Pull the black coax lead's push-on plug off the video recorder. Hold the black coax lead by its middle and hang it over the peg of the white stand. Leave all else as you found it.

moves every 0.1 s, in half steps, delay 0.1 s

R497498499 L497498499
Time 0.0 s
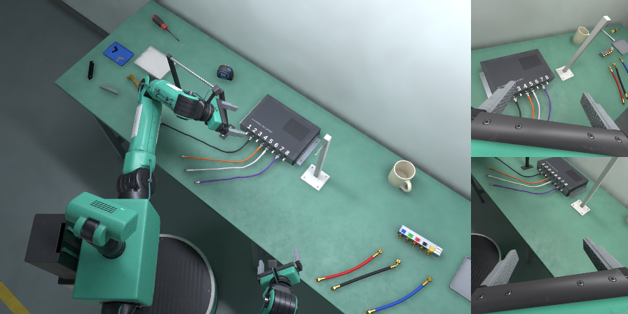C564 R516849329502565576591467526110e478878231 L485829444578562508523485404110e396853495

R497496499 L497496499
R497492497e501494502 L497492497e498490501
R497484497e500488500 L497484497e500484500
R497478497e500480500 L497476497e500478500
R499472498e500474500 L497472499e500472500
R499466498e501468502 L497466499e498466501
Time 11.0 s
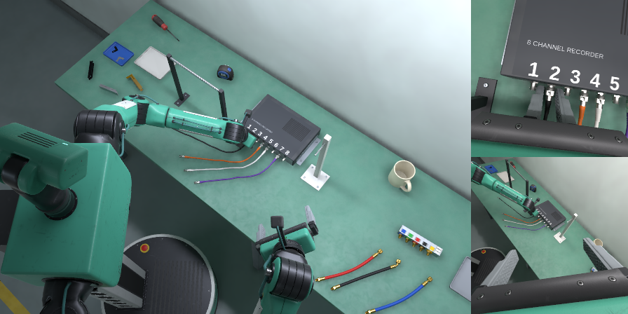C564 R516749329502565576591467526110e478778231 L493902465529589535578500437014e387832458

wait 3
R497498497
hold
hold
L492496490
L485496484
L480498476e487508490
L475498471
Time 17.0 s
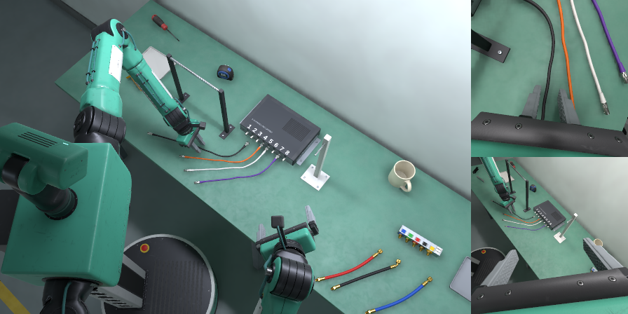C564 R516749329502565576591467526110e478778231 L441901454536592484459500409029e378773492

hold
hold
hold
hold
hold
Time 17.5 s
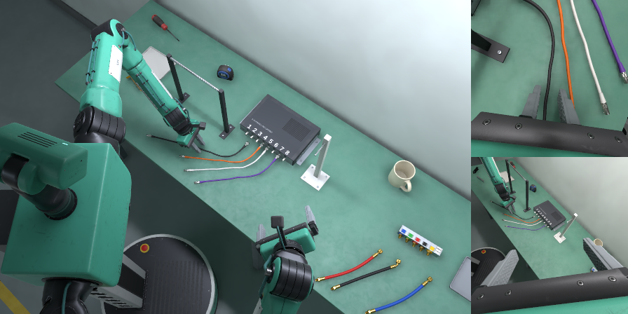C564 R516749329502565576591467526110e478778231 L441901454536592484459500409029e378773492

hold
hold
hold
hold
hold
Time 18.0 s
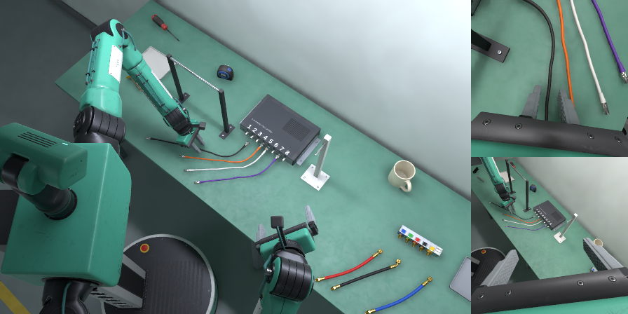C564 R516749329502565576591467526110e478778231 L441901454536592484459500409029e378773492

hold
hold
hold
hold
hold
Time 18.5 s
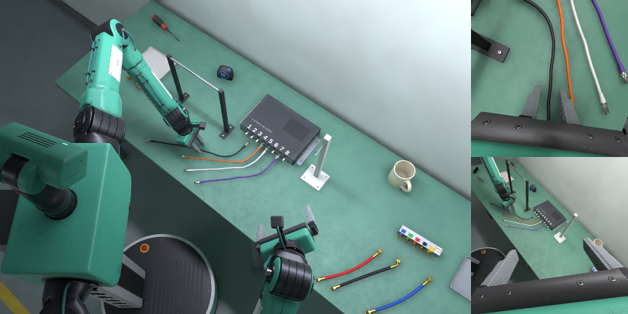C564 R516749329502565576591467526110e478778231 L441901454536592484459500409029e378773492

hold
hold
L496498500500498500500
L494502500500494500500
L492504501500494500500
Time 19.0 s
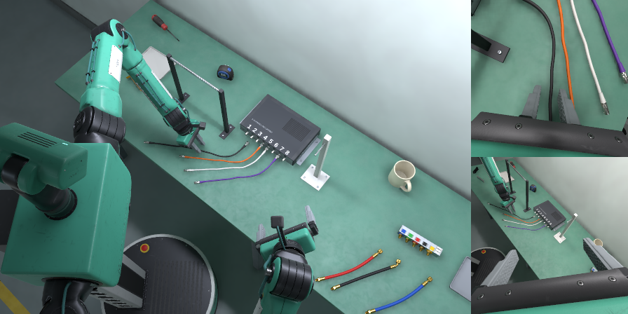C564 R516749329502565576591467526110e478778231 L441901454536592484460500408029e377773492

L492504501502494499500
L494504500
L496508500500498500500
L499510498
L499510498
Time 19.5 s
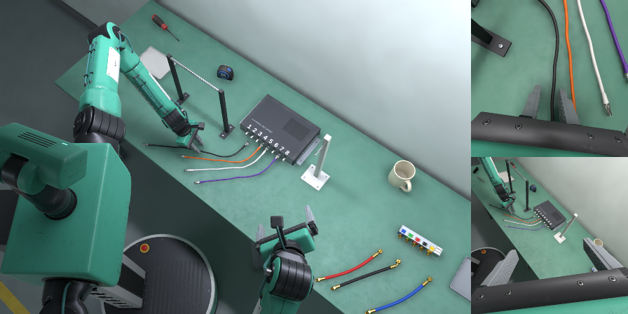C564 R515749329502565576591467526110e478778231 L440903455536592486463500407029e375776491

L497508499
L497508499
L497508497
L497498499500500500471
hold
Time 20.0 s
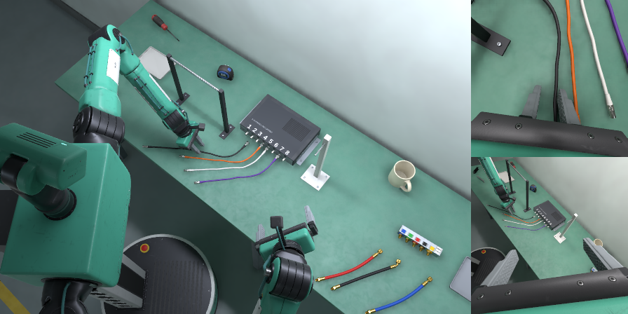C564 R515749328502565576590466526110e478778231 L440905455537592486463501407029e375778491

hold
hold
hold
hold
L499498498
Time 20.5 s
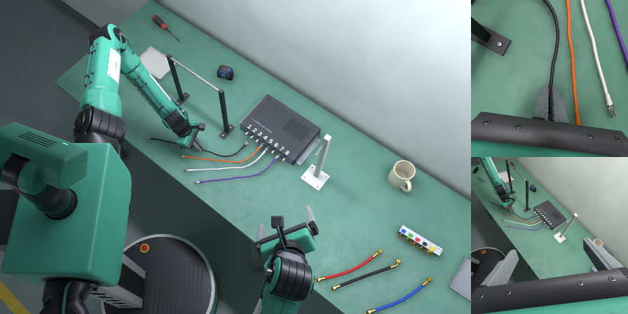C564 R515749329502565576591467526110e478778231 L440905455536592486463500407005e375777491

hold
hold
hold
hold
hold
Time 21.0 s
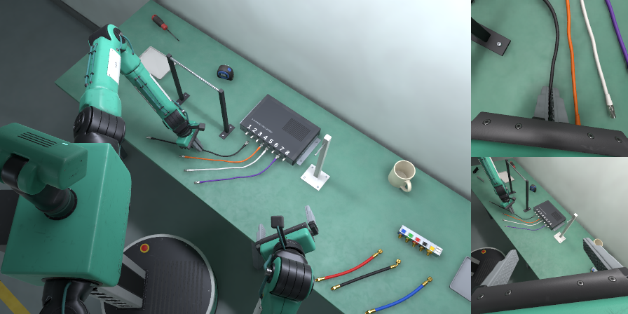C564 R516749329502565576591467526110e478778231 L440905455536592486463500407005e375777491

hold
hold
hold
hold
hold
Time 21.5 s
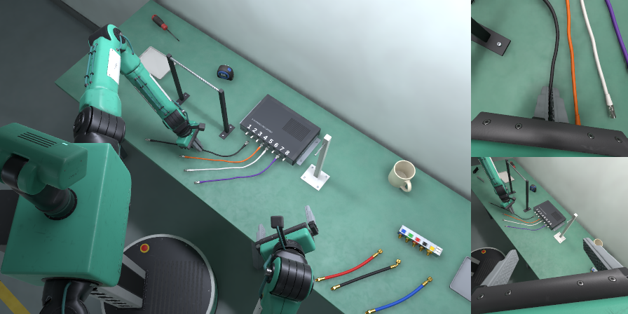C564 R516749329502565576591467526110e478778231 L440905455536592486463500407005e375777491

hold
hold
hold
hold
hold
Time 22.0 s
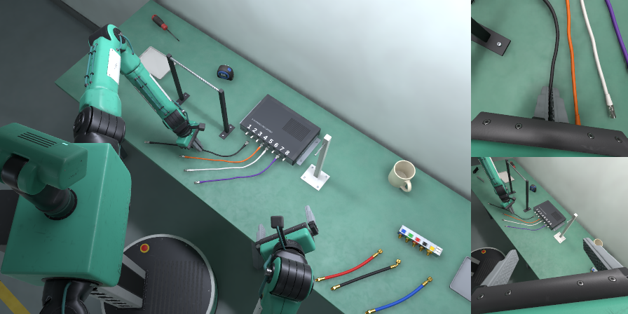C564 R516749329502565576591467526110e478778231 L440905455536592486463500407005e375777491

hold
hold
hold
hold
hold
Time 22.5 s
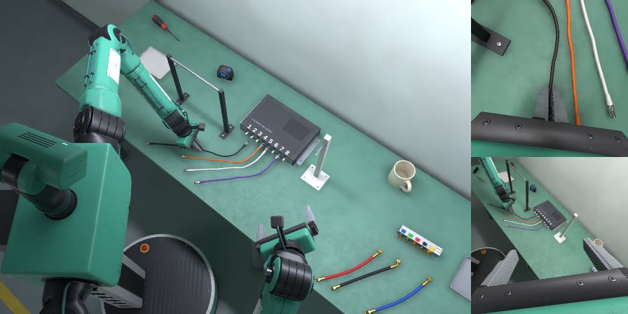C564 R516749329502565576591467526110e478778231 L440905455536592486463500407005e375777491

hold
hold
hold
hold
hold
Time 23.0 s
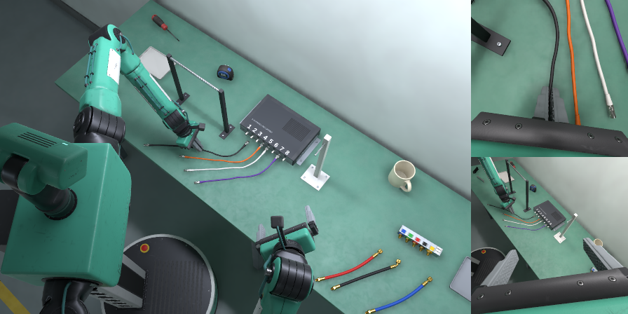C564 R516749329502565576591467526110e478778231 L440905455537592486463500407005e375777491

hold
hold
L499478496501500502500
L501458493501500504500
L503454492
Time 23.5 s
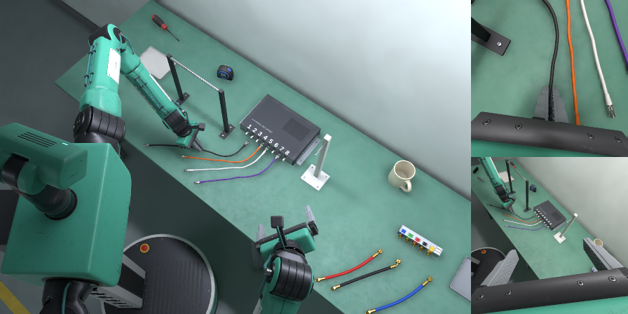C564 R515749329502565576591467526110e478778231 L441902455536592486463500407005e377773492

L502460495501500504500
L500464496
L501464493501500502500e553452509
L501466491501500502500e591438507
Re501502502 L503450490501502504500e629412500
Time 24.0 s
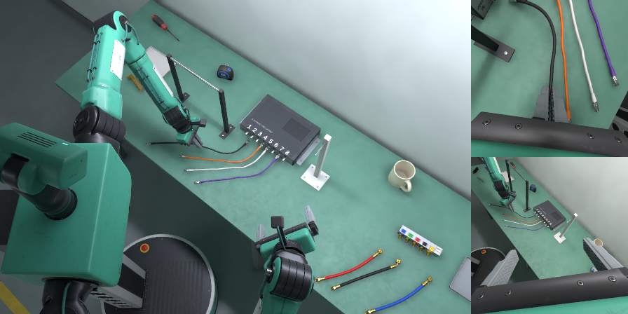C564 R515749329502565576591467526110e478778231 L442892453534593487464500407005e390760495

L507426491503500507500e627392488
L509406494504498509500e601378479
L504404490504498509500
L506406487503500507500
L509408486503500507500
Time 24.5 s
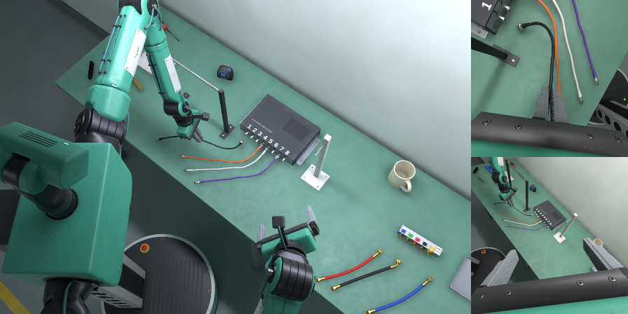C564 R516750329502565576591467526110e478778231 L444872451527596490464500407005e414731489

L520410481504502505500
L535414473504502505500
L549424465503502503500
L563430458502504499500
L574444453501504497500
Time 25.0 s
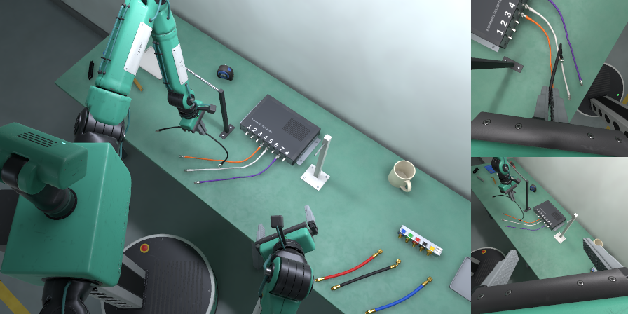C564 R516749329502565576591467526110e478778231 L453850445523597492462502407005e429707474

L583454449502504495500
L589464447501504493500
L592466446501506491500
L592466446501506491500
L592464444501506491500e545480439
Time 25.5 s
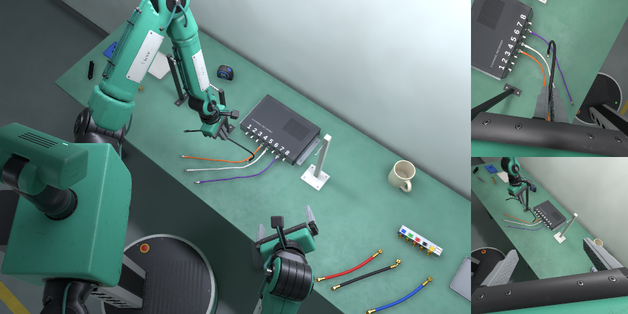C564 R516749329502565576591467526110e478778231 L477840432528596493458505409005e446697455

L590466445501504491500e532488455
L592466446501504491500e522498474
L592466446501506491500e517508489
L591464448501506493500e517512495
L591466448501504493500e522518496
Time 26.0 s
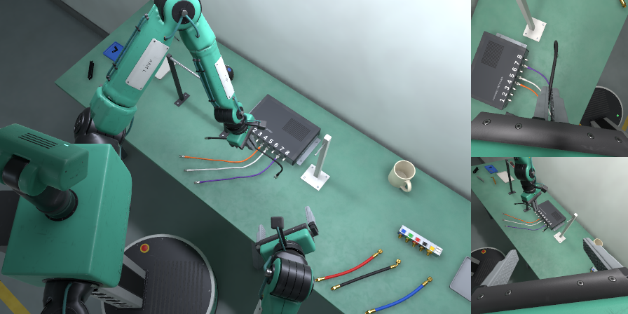C564 R516749328502565576591467526110e478778231 L502831417534594493455510411005e451697449

L591468446501504493500e526524494
L591470448501506491500e528530495
L597472451501504493500e535536495
L594478456502504495500e538550502
L595484462500502496500e538568513
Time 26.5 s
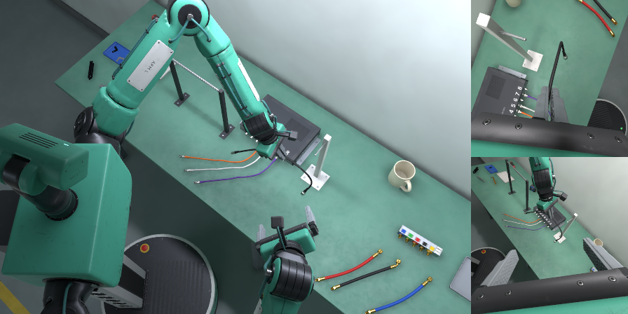C564 R516749328502565576591467526110e478778231 L527823404539592493452514413005e459705448

L578492473e531570518
L554496485e523560514
L529498493e514540509
hold
hold
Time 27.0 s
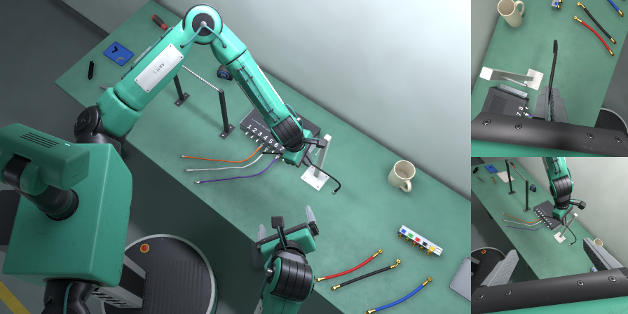C564 R516749329502565576591467526110e478778231 L543822399540591492452514414005e463716452

hold
hold
L499498498
hold
hold
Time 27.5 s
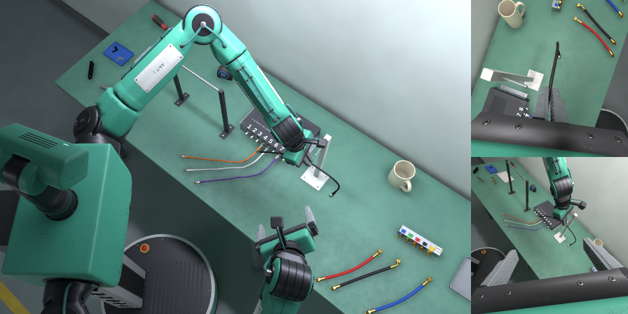C564 R516749328502565576591467526110e478778231 L543822399540591492452514414005e463716451

hold
hold
hold
hold
hold
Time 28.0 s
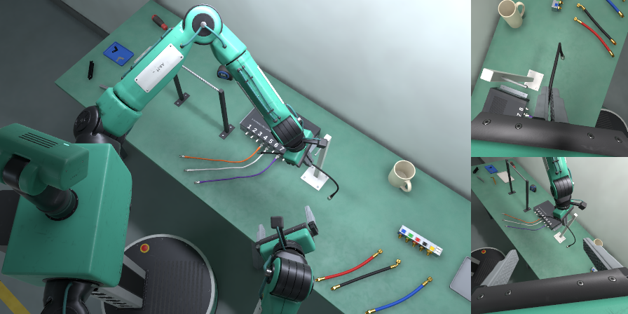C564 R516749329502565576591467526110e478778231 L543822399540591492452514414005e463716451

hold
hold
hold
hold
hold
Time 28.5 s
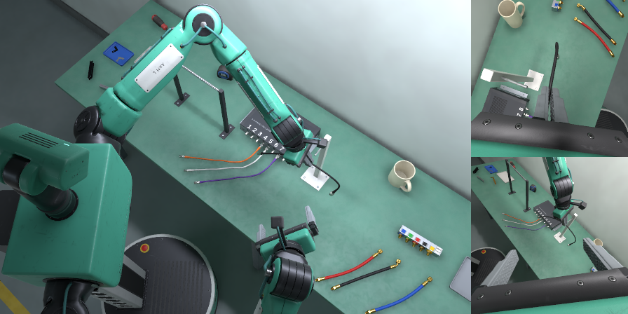C564 R516749329502565576591467526110e478778231 L543822399540591492452514414005e463716451

hold
hold
hold
hold
hold
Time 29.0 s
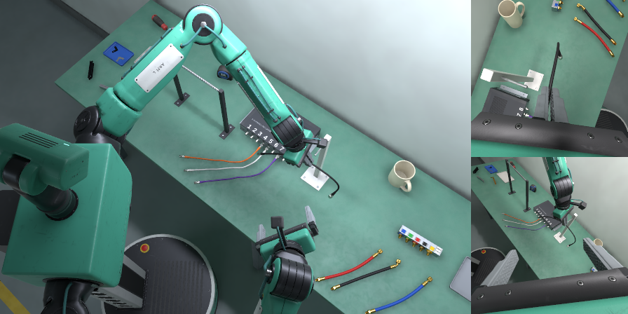C564 R516749329502565576591467526110e478778231 L543822399540591492452514414005e463716451

hold
L509498516
L522498534
L535500549
L542502556
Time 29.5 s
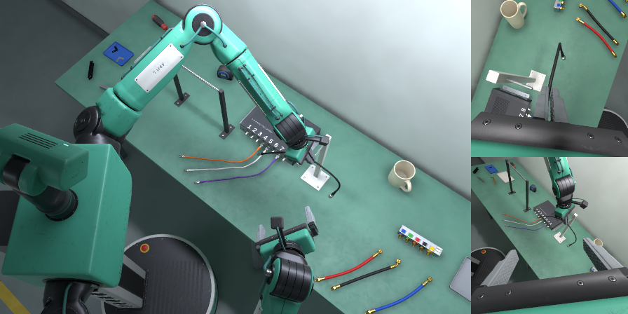C564 R516749328502565576591467526110e478778231 L545822402540591492452514414005e463718453

L539508553
L530514542
L516520524
L506520510
L501512502
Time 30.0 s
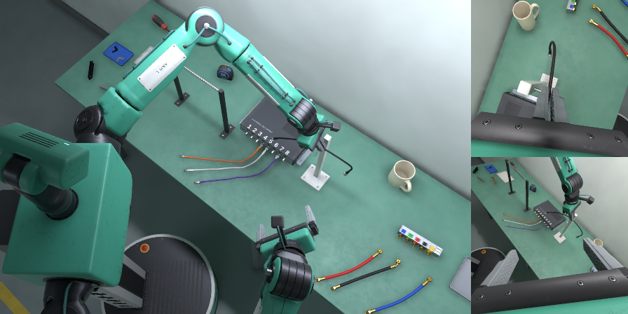C564 R516749329502565576591467526110e478778231 L555826415540591492452514414005e463726456

hold
hold
L495498498
hold
hold
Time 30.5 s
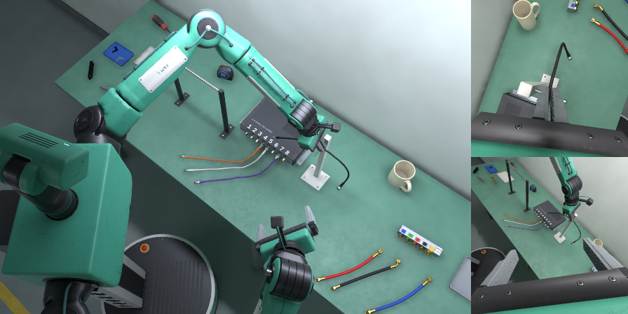C564 R516749329502565576591467526110e478778231 L555827415540591492452514414005e464726456

hold
hold
L497496499500500500510
hold
hold
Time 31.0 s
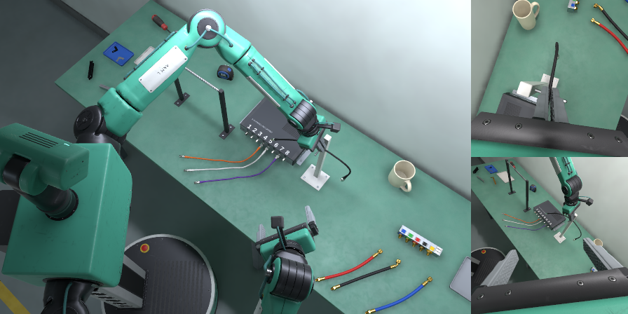C564 R516749329502565576591467526110e478778231 L555827415540591492452514414015e463726456

hold
L497496497
L496480495
L493462494500500500507
L480446487
